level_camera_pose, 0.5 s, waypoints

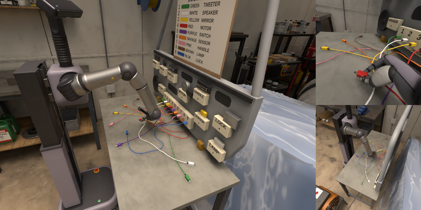R -87 617 919, -60 77 20, 32 1 95, 3, tips 12 29 105, 13 50 107, 5 38 53, -9 36 47. Base. Camera 673, 1 48 88, 100 -3 0
R478654480440577520532501595003t500500500i500500500m500500500r500500500 B500500500

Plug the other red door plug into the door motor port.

R478646480440577520532501595000t502512496i502487496
